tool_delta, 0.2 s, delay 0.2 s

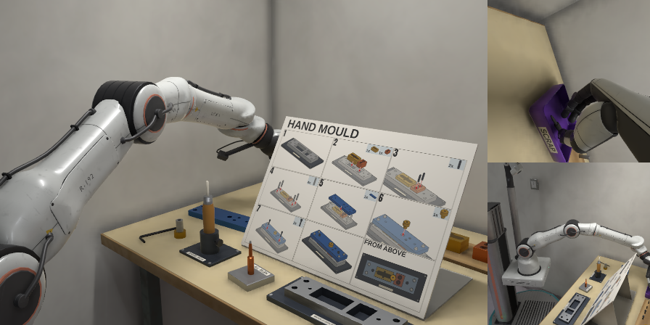R 168 426 1244, 51 81 -29, 57 -6 82, 24, tips 21 44 177, 34 89 178, 9 89 178, -14 57 94, -30 56 85. Base. Camera 466, -1 26 96, 100 2 0

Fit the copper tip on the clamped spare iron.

R468499450500505499499t500500500i500500500m500499500r500500500l500500499 B500500500
